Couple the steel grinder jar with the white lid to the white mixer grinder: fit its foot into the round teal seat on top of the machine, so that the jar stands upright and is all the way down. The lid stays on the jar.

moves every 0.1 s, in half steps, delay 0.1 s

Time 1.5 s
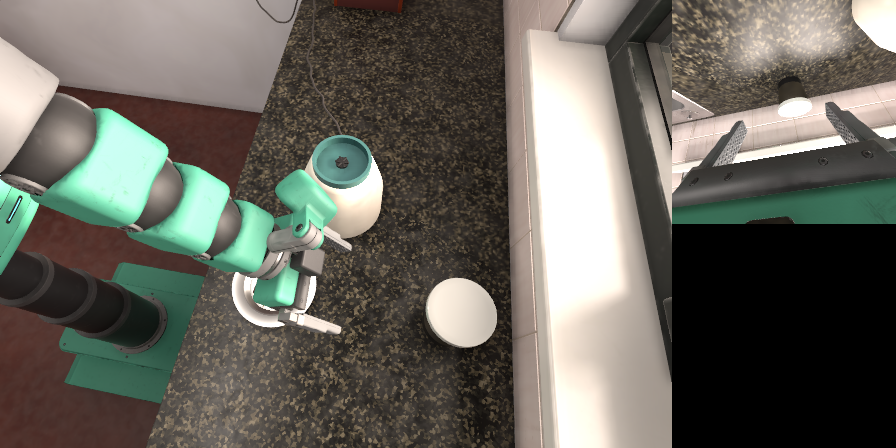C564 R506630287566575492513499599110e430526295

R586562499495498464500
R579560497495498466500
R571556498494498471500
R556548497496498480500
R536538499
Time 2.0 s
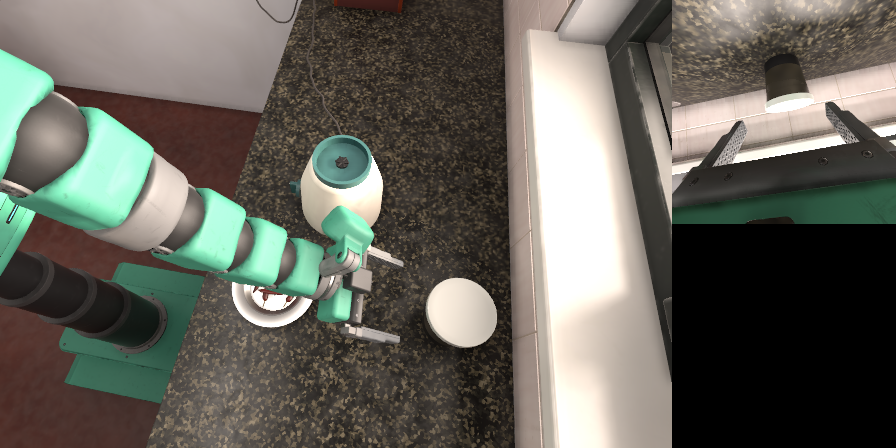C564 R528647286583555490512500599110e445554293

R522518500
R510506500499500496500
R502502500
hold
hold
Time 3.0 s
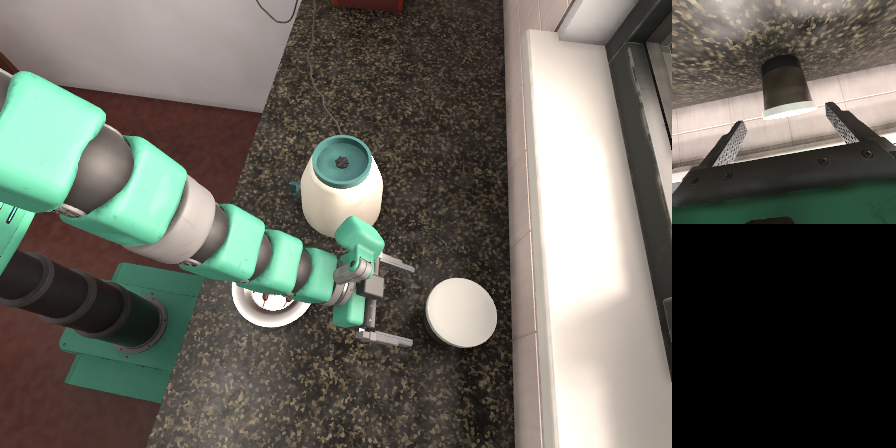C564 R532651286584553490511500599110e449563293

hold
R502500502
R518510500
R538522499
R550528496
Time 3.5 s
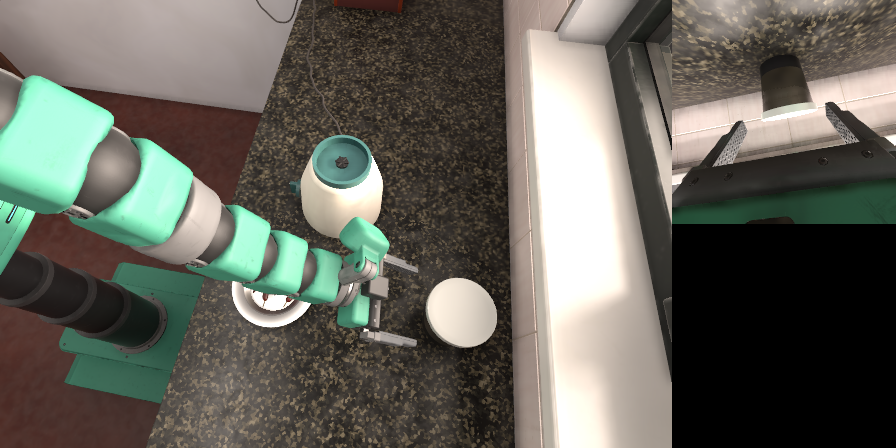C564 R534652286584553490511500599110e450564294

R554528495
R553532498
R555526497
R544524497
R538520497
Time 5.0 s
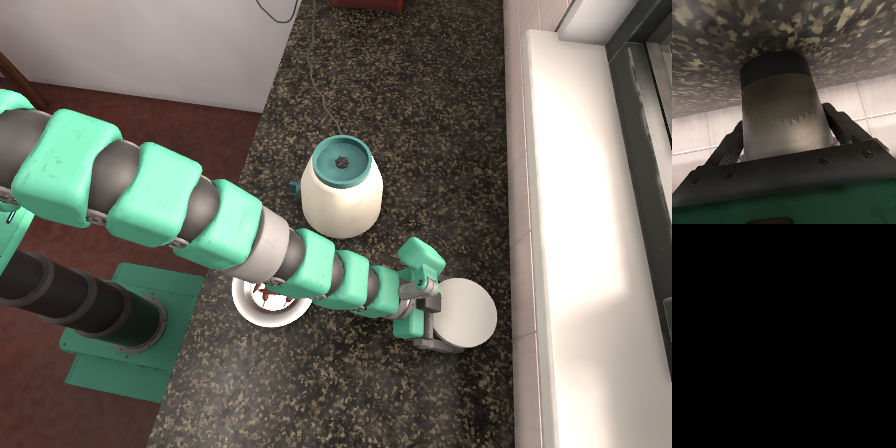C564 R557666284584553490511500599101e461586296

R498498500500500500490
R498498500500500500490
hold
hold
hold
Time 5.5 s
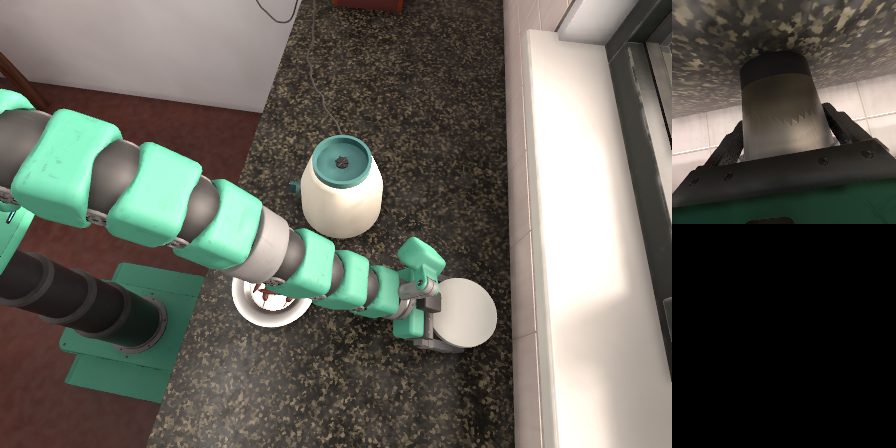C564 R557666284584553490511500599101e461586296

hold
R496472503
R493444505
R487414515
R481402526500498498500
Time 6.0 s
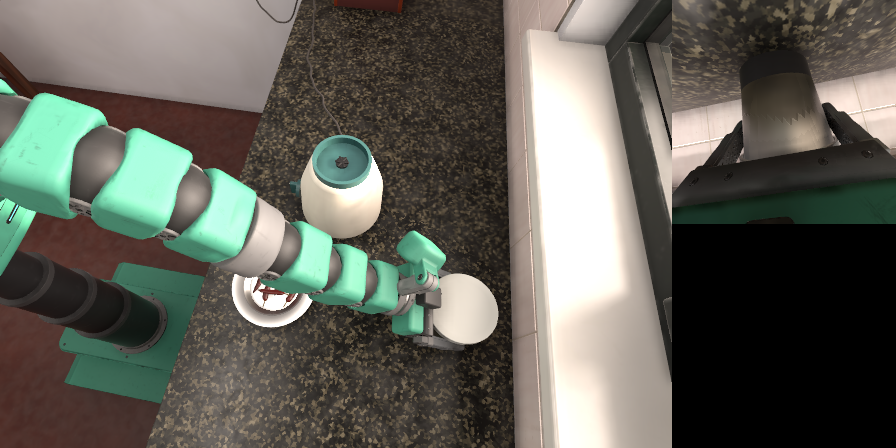C564 R555660285584553490511500599102e461581296

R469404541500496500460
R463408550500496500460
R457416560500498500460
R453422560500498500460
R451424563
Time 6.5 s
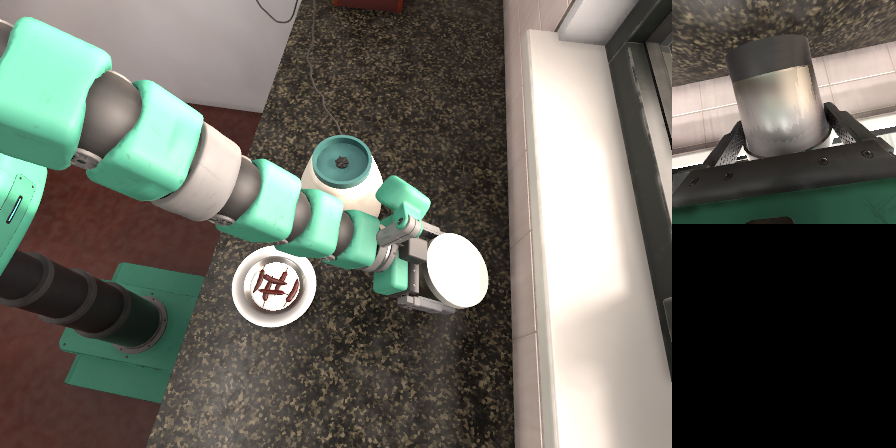C564 R547639296585552492509500600106e453557302

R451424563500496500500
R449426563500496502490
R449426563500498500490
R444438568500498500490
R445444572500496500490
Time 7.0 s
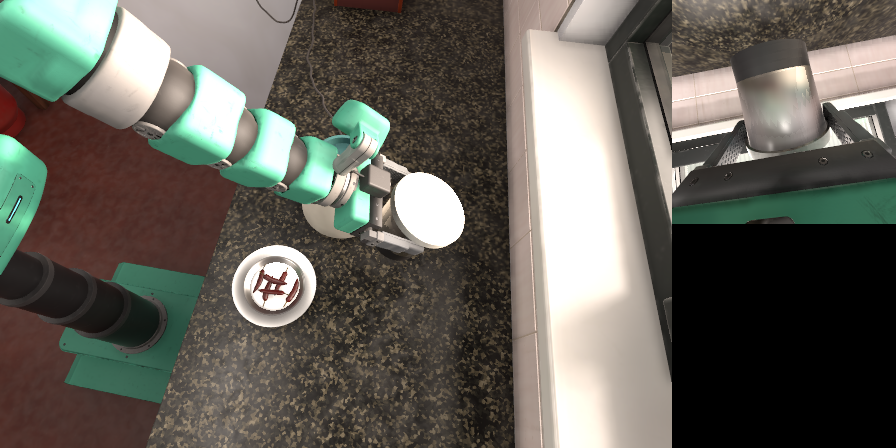C564 R531620315585553495506500600103e441538314

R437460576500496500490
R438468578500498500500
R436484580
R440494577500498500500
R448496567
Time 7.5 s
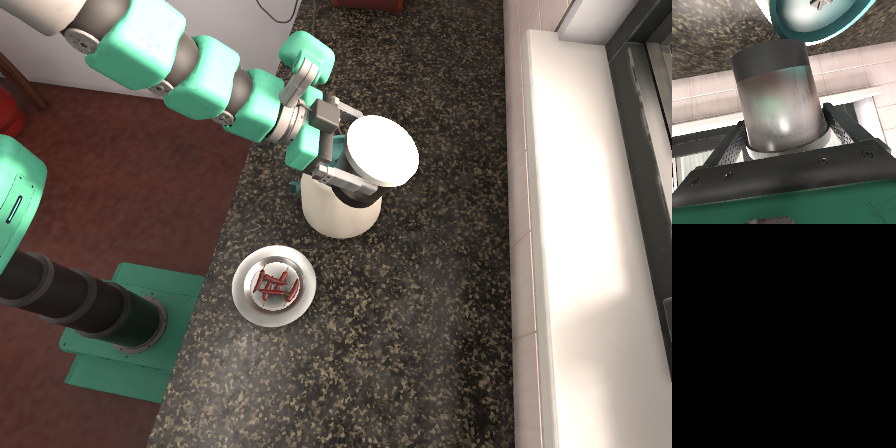C564 R516613333585553497504500600103e428527332

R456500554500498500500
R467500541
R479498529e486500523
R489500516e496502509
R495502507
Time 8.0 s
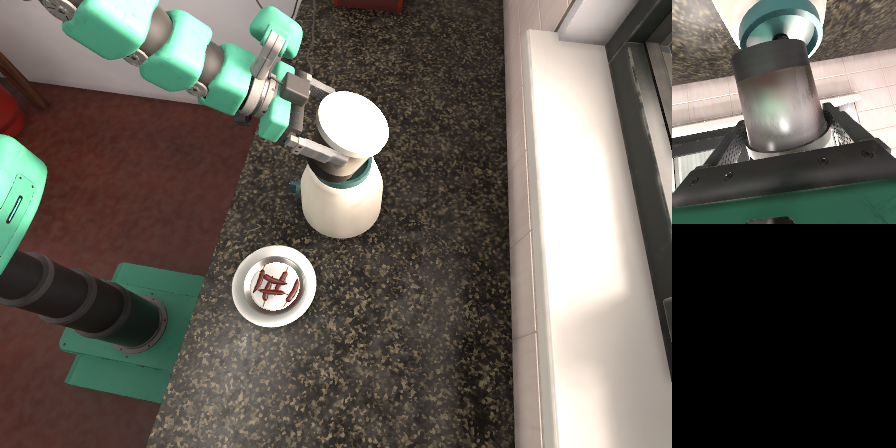C564 R505614347585553498503500600103e420526344

R498502502
R498500500
hold
hold
hold
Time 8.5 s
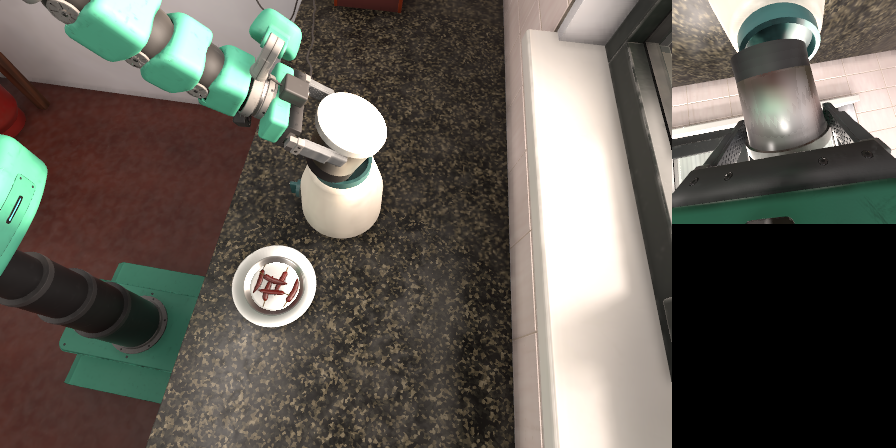C564 R505615347585553498502500600103e420527345

R498492502500500490500
R497488505498500482500
R495488507500500478500
R494490509501500473500
R494494509500500471500
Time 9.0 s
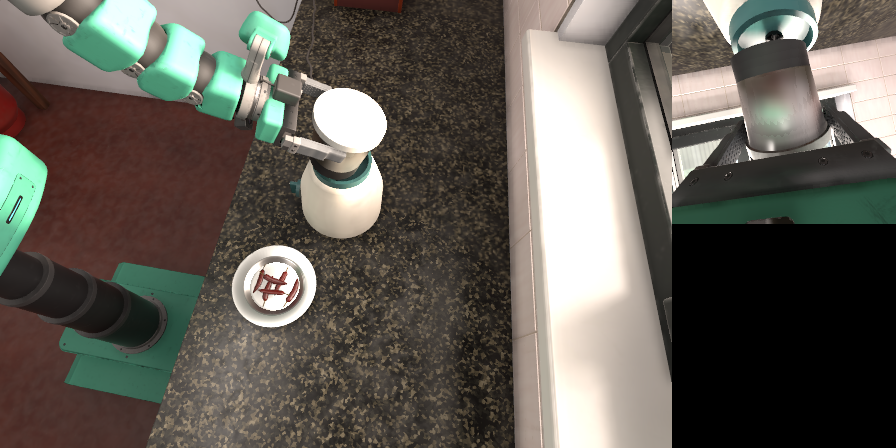C564 R505614348591541498502500600103e420530345

R496494511498502472500
R495498507500502478500
R495502507499500484500
R496502503500500490500
hold
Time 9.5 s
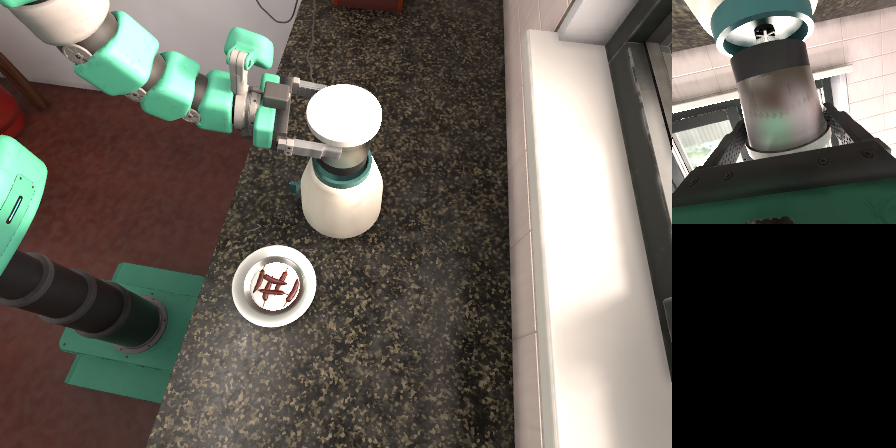C564 R504614350597523498502500600103e422541350

R498496500
hold
hold
hold
R498502500500500498500
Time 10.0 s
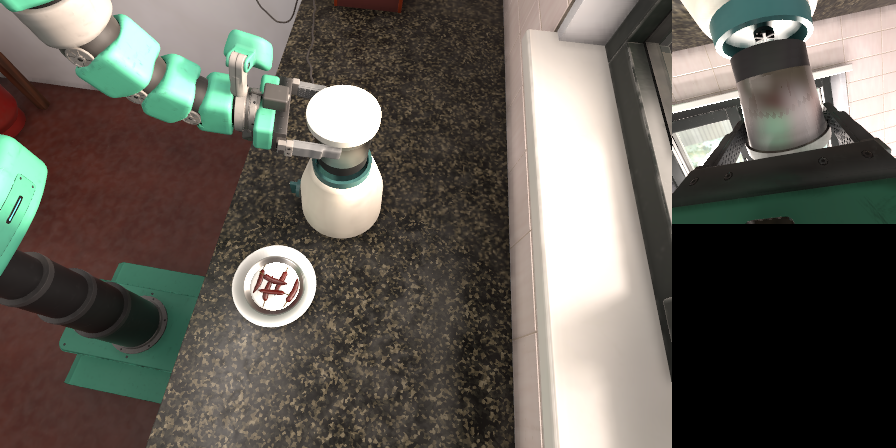C564 R504614350598521498503499600103e422542350

R498510502
R498514502
R498514500
R498514498
R498516500
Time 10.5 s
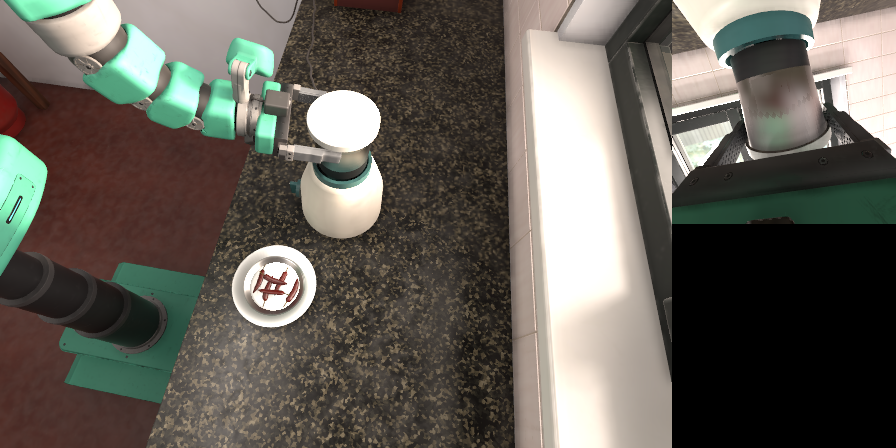C564 R504618351598520498503499600103e424545351

R498514500
R498512500
R498506498
R498502498
hold
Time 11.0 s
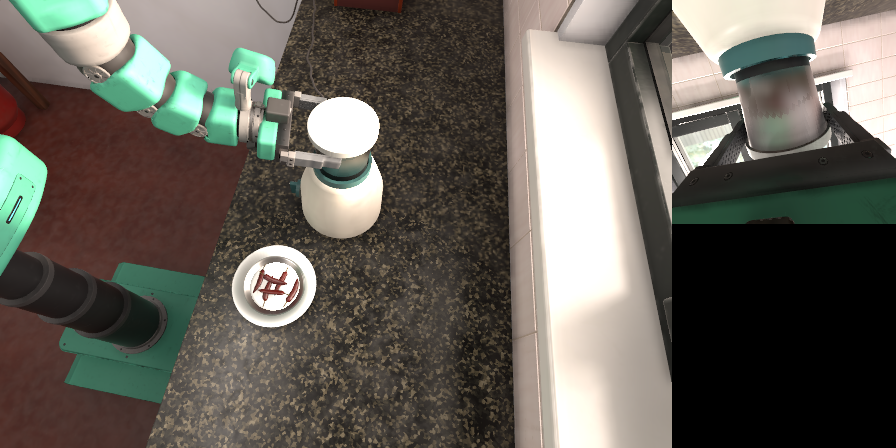C564 R504621351598520498503499600103e425549351

hold
R498502500498500502510
hold
hold
hold
R485496499
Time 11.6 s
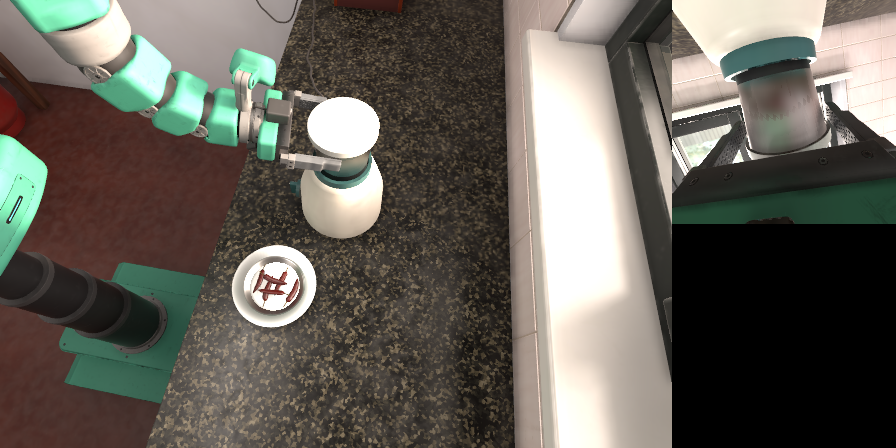C564 R504622351598521498502500600110e425549351

R463494499
R439488502501500506500
R421480503501500514500
R415468503501500524500e427420510
R421452503500500529500e409398516
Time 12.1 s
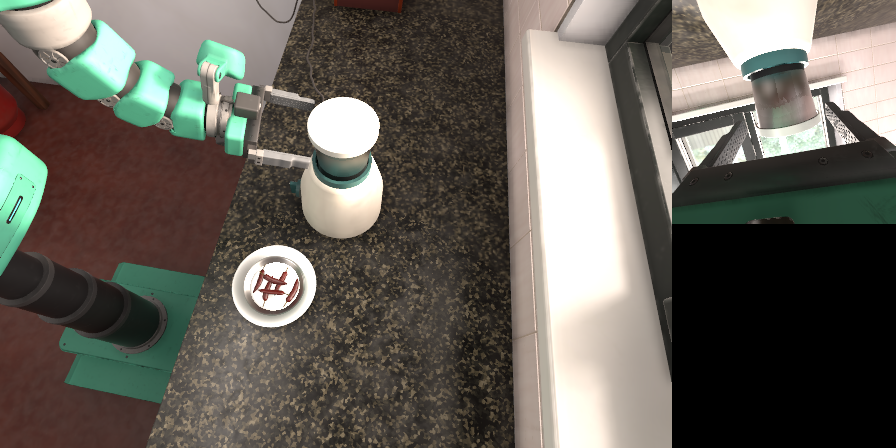C564 R489620351596528498502499600110e418543351

R437448500500502529500e412402509
R455456499499502525500e431422501
R472470502499500516500e445452513
R486480503e454484536
R494490501e465502540
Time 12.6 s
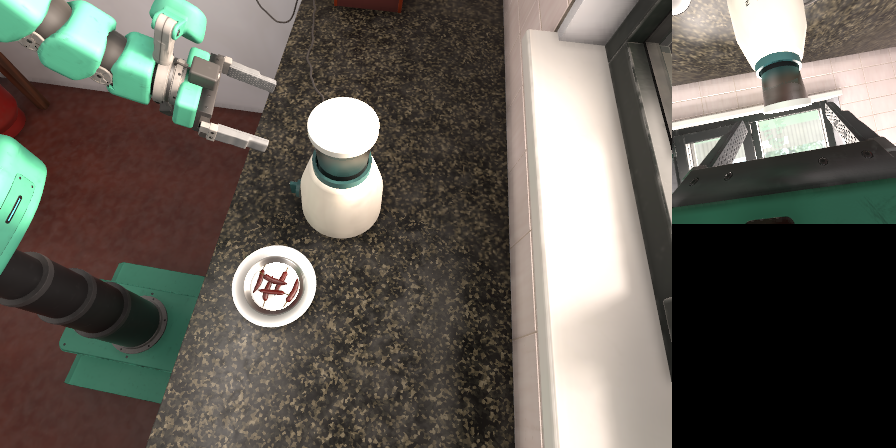C564 R476610351589546499502500600110e398522354

R498496500
hold
R500496500500502500500
hold
hold
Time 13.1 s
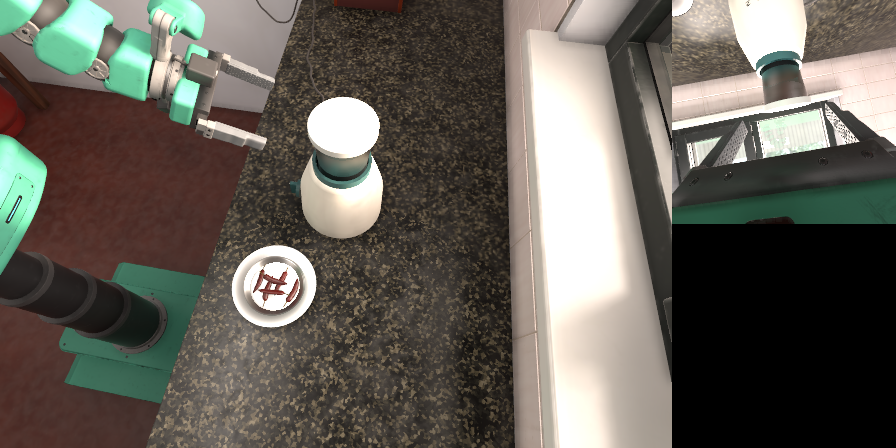C564 R475609351588547498503500600110e394523359

hold
hold
hold
hold
hold
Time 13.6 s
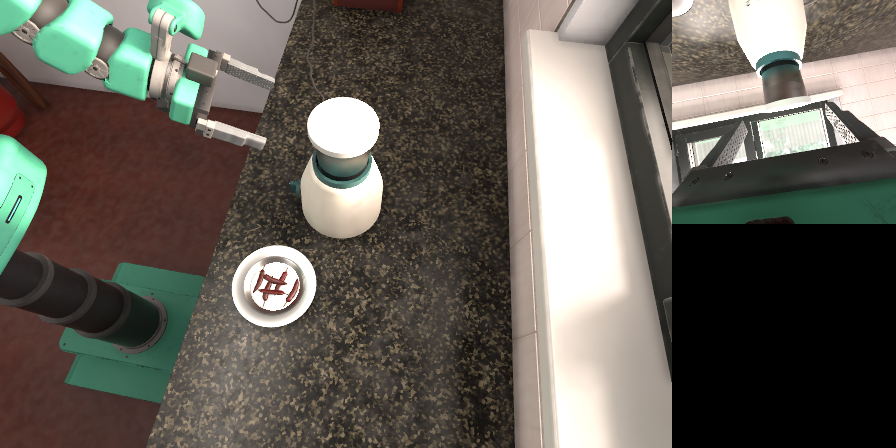C564 R475609351588547498503500600110e394523359

hold
hold
hold
hold
hold
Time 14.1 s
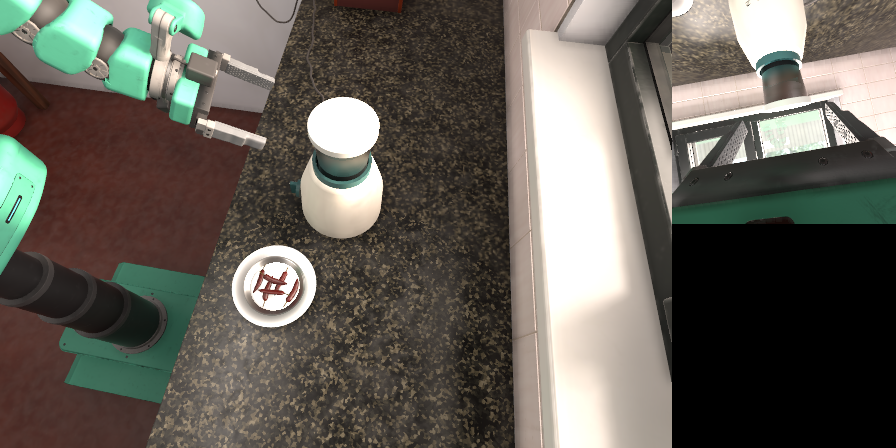C564 R475609351588547498503500600110e394523359

done
